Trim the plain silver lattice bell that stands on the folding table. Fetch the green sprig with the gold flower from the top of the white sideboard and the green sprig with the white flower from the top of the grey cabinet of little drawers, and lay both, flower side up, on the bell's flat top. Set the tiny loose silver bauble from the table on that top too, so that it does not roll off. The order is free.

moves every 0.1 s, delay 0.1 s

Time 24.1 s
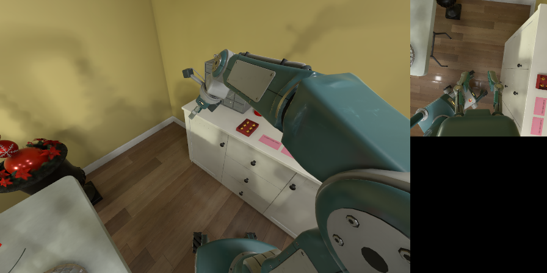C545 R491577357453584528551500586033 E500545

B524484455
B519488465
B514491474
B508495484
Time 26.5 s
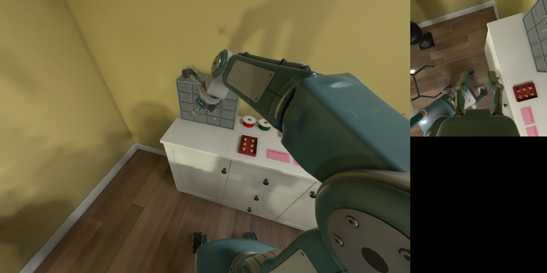C545 R491577357453584528551500586033 E500545

B529568472
B529567472
B528566473
B528564474
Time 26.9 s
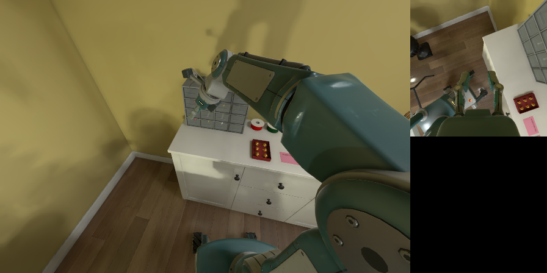C545 R491577357453584528551500586033 E500545

B527561475
B525558476
B523555477
B522552478
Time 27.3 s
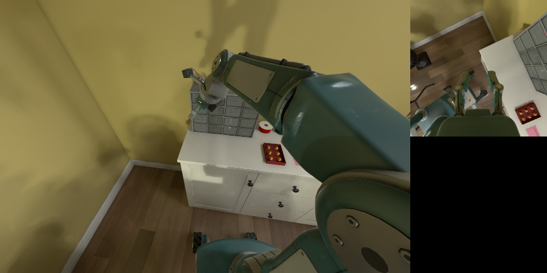C545 R491577357453584528551500586033 E500545

B521548480
B519544482
B517539484
B514535486
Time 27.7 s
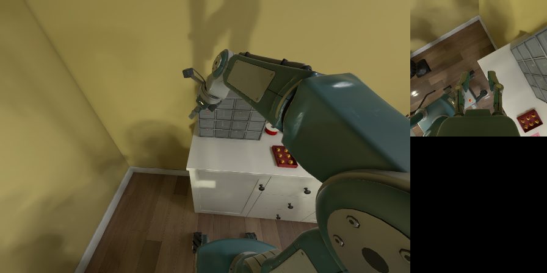C545 R491577357453584528551500586033 E500545

B512529488
B509524491
B507518493
B505512495
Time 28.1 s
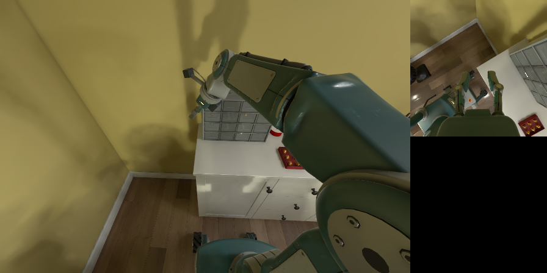C545 R492577357453584528551500586033 E500545

B503506497
hold
hold
hold
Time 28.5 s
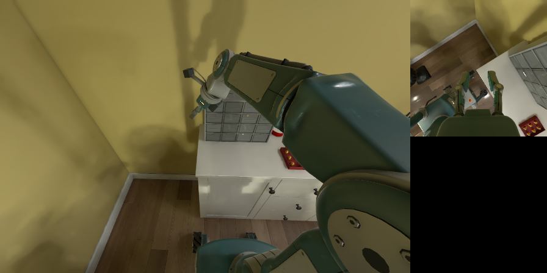C545 R492577357453584528551500586033 E500545

hold
hold
R502497506500502499500
R505496516501504498500
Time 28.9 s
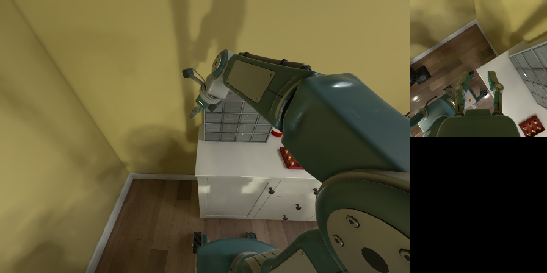C545 R491577357453584528551500586033 E500545

R508495527501506497500
R511493536502509497500
R515492546503512496500
R518491553503514495500
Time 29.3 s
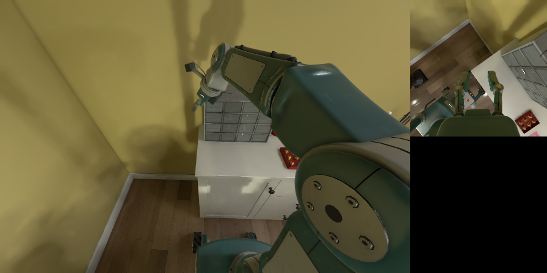C545 R494575368459585533559497581033 E500545

R521492556504515495500
R523493556505515496500
R524495555505515496500
R526496553506516496500
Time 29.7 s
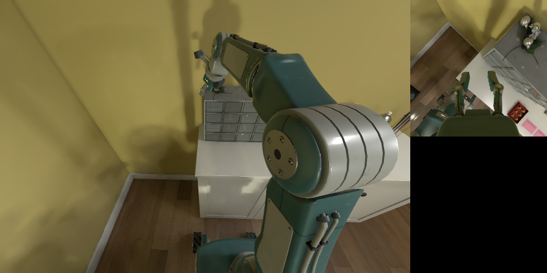C545 R502573392473586544574488567033 E500545

R525496547506515497500
R522497539506513498500
R517498528505510498500
R512498517503506498500
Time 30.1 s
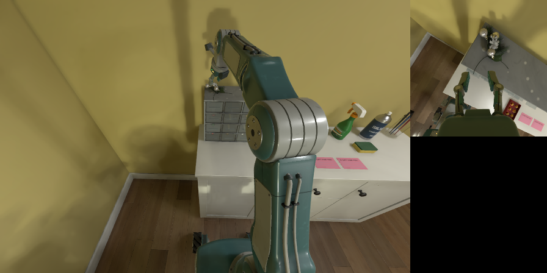C545 R512572413488583554585481548033 E500545

R507497508502503499500
R503498502
hold
hold
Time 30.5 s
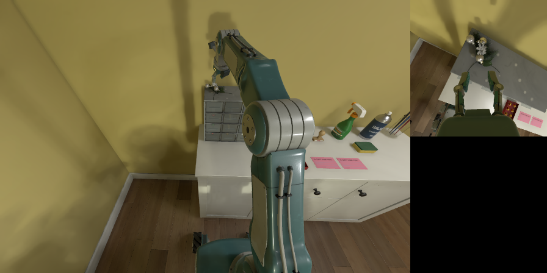C545 R515572418492582557588478543033 E500545

hold
R501502506
R501508514
R500518522
R500524525500501501500
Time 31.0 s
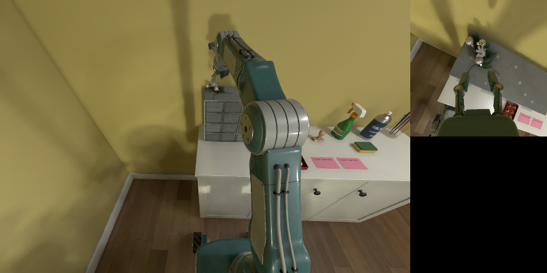C545 R515574421493582557588478543033 E500545

R500528520
R501527510
R501522504501500500500
R501516502
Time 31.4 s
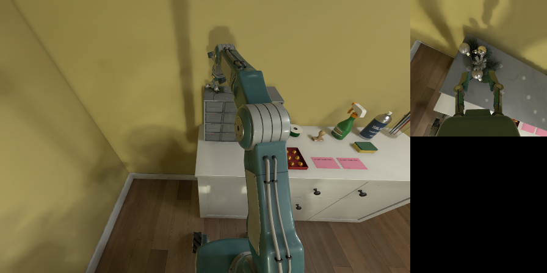C545 R514586429492582557588479542033 E500545

R500507500
hold
hold
R502498498500500500485
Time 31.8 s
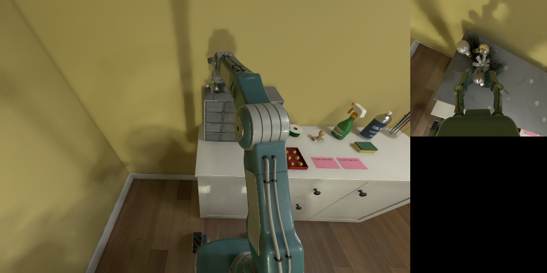C545 R514590430493581558588478542033 E500545

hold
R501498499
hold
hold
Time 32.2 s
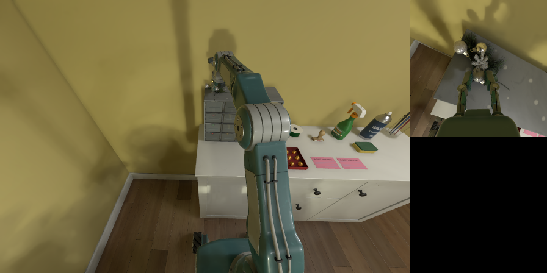C545 R514590430493581558588478542023 E500545

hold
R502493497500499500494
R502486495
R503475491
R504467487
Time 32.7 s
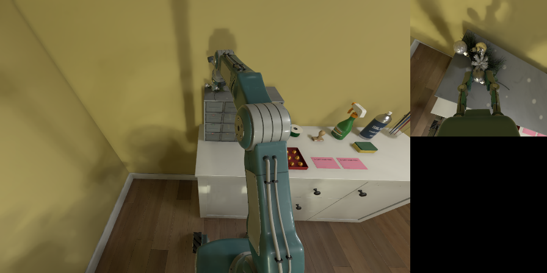C545 R514588429492581558588478543023 E500545

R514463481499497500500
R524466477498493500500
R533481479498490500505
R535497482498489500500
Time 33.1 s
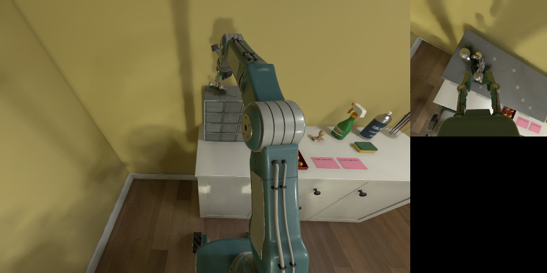C545 R520574422490582556586478547023 E500545

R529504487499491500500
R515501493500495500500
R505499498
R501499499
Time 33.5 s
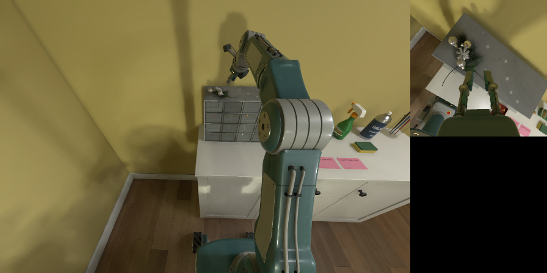C545 R530574417483583554579479558019 E500545

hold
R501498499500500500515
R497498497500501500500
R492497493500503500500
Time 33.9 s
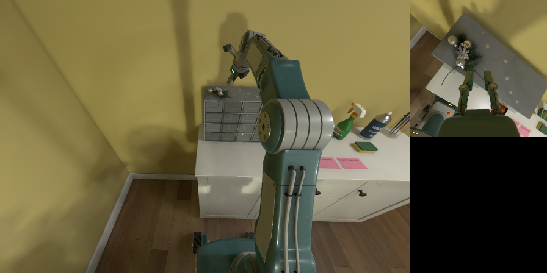C545 R531574417483583553579479558019 E500545

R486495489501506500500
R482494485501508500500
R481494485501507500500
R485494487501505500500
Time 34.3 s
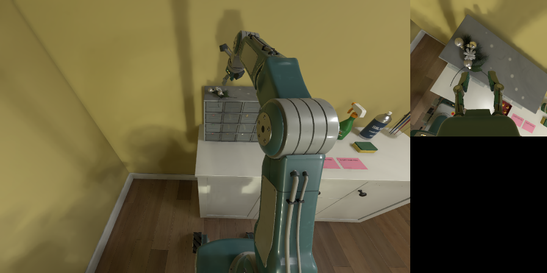C545 R525573413487582555583479551034 E500545

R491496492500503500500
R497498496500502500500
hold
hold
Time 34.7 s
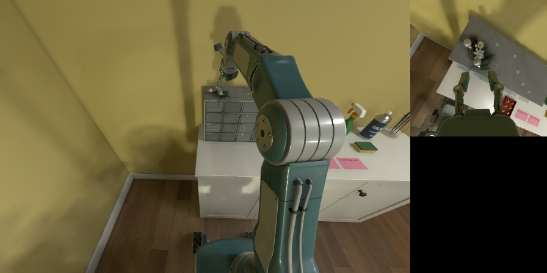C545 R520572410490582556586478547034 E500545

R500503503
R499510509500500501500
R498520514
R498526516
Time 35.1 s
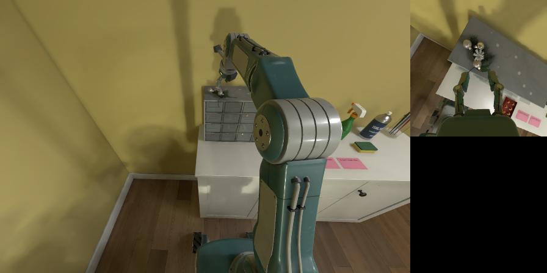C545 R520574412490582556586479546034 E500545

R498528512
R499525507
R500519503
R501513501
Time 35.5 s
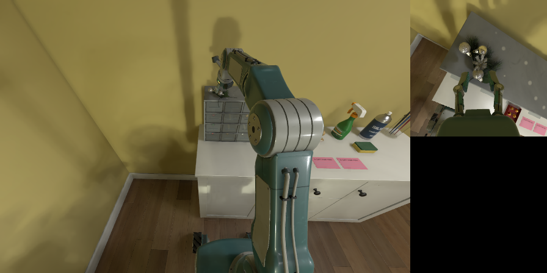C545 R519586418490582556586479546034 E500545

R501506500
hold
hold
R501499498500500500484
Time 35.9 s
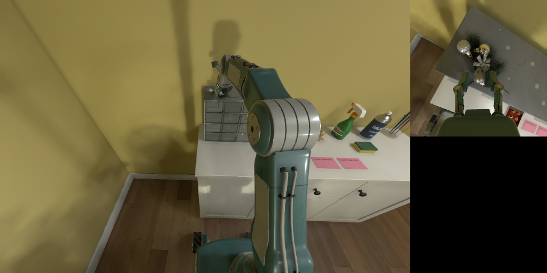C545 R519590418490582556586479546034 E500545

hold
R501499499
hold
hold
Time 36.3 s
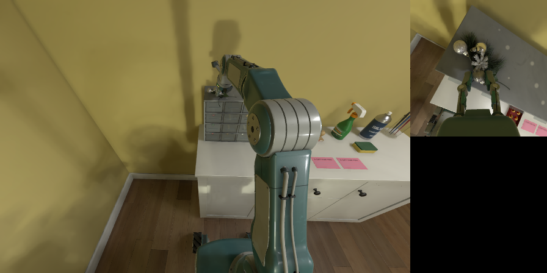C545 R519590418490582556586479546023 E500545

hold
R501493497500500500493
R502485495500500500504
R502471490
R504463483500501500500
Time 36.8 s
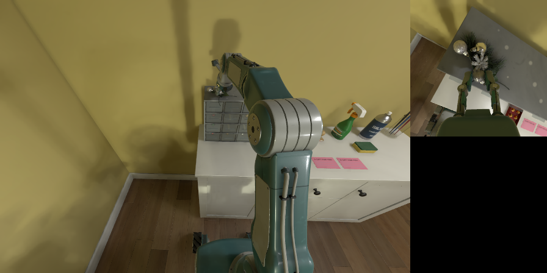C545 R519587417490582556586479546023 E500545

R508466466
R512479450499502500500
R515498441499503500500
R515515441498503500500
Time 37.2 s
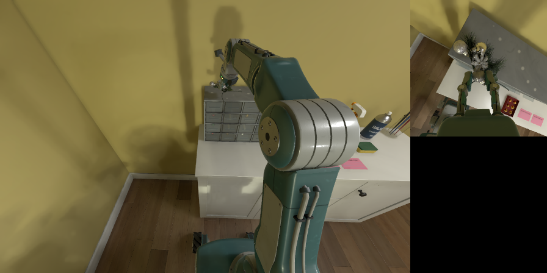C545 R521575404491582556587479545023 E500545

R513523446
R510522454499501500500
R507517466499501500500
R505511477499501500500
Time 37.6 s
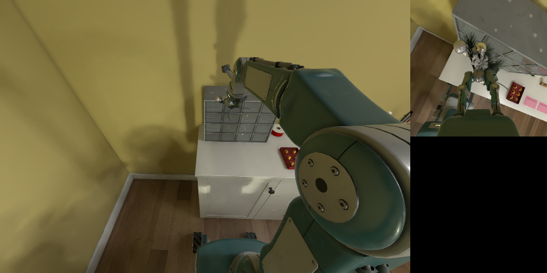C545 R526582384493583556588479543023 E500545

R503504488
R502500495
hold
hold
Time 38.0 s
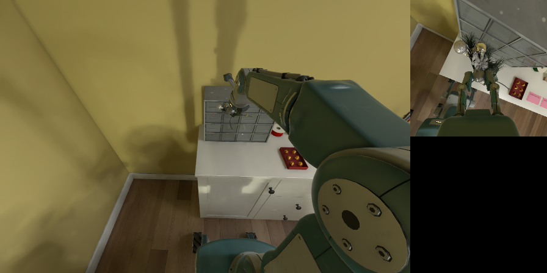C545 R528587376493583555588480542023 E500545

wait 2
B500499500
B499496500
B498492500
B496488500
B495484500
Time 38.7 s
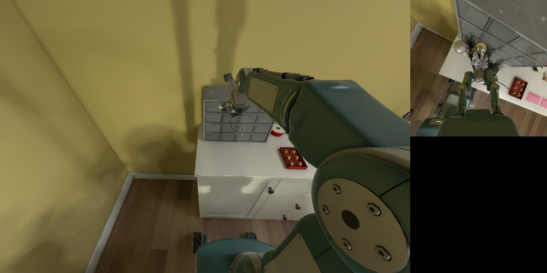C545 R528587376493583555588479542023 E500545

B494479500
B493475500
B492472500
B491469499
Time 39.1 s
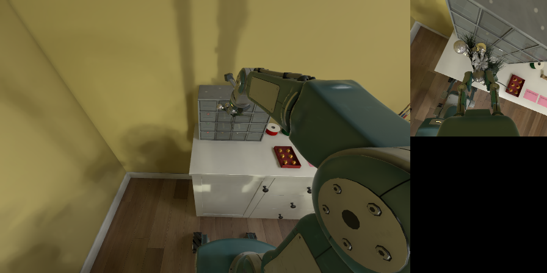C545 R528587376493583555589480542023 E500545

B490465499
B489461500
B487457500
B486454500
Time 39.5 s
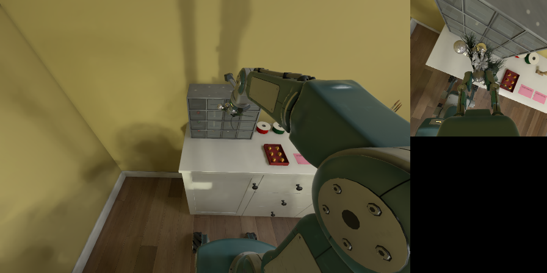C545 R528587376493583555588479542023 E500545

B486451499
B485448499
B484445500
B483443500
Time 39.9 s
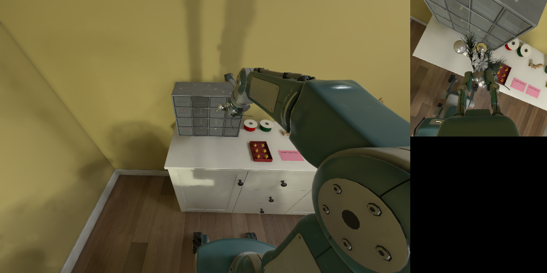C545 R528587376493583555589480542023 E500545

B483440499
B482438499
B481435500
B480433500
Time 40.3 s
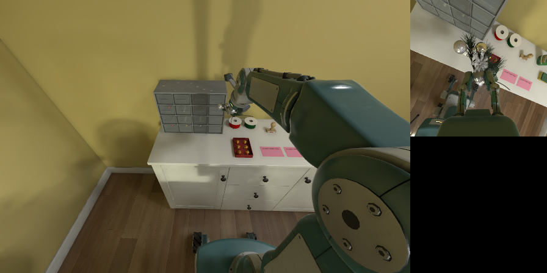C545 R528587376493583555588480542023 E500545

B480432499
B480431499
B480430499
B479428500
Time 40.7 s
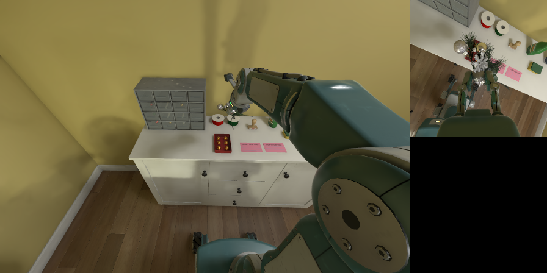C545 R528587376493583555589480542023 E500545

B479427500
B479427499
B479427499
B478427499
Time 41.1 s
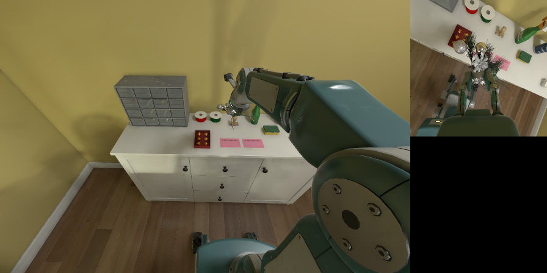C545 R528587376493583555588480542023 E500545

B478427500
B479427500
B479427499
B479428499
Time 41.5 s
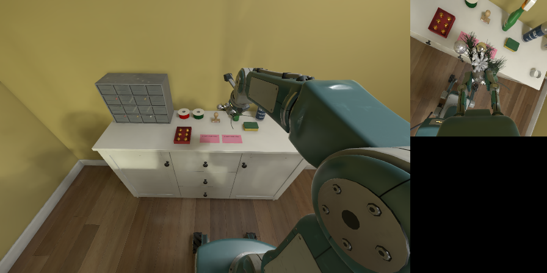C545 R528587376493583555588480542023 E500545

B479430499
B480432499
B481433499
B481434500
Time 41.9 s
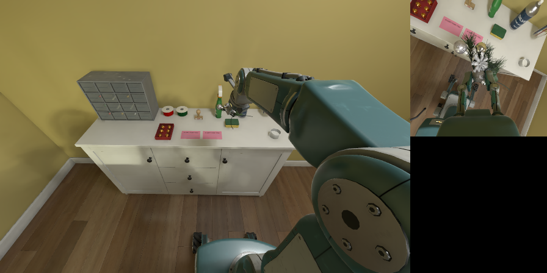C545 R527587376493583555588480542023 E500545

B481436500
B482438500
B483441499
B484443499
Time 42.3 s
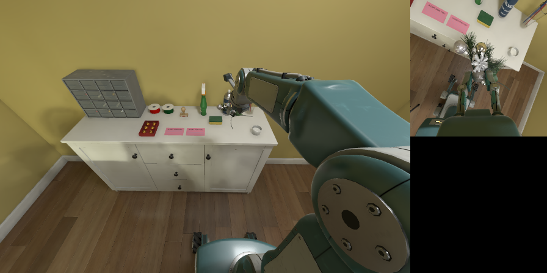C545 R527587376493583555588480542023 E500545

B484446499
B485449500
B486452500
B487455500
